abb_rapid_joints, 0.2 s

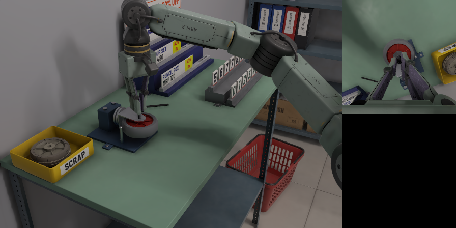R joints 68 108 -76 78 -74 106 -114, 728 -248 115, 1 1 -100, 78 62 1, 10. Torso joints 574. Base. Camera 563 602 559, 8 -87 -48, -100 -9 0
MoveAbsJ [67.9,107.8,-76.5,78.0,-74.4,105.8,-114.1], vmax, fine, tool0;
g_MoveTo 9.9;
Set_torso [573.8];
Set_base [0.0,0.0,0.0];

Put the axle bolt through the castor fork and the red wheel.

MoveAbsJ [68.1,107.3,-76.7,78.6,-74.7,105.4,-113.9], vmax, fine, tool0;
g_MoveTo 5.6;
Set_base [0.1,0.0,0.0];
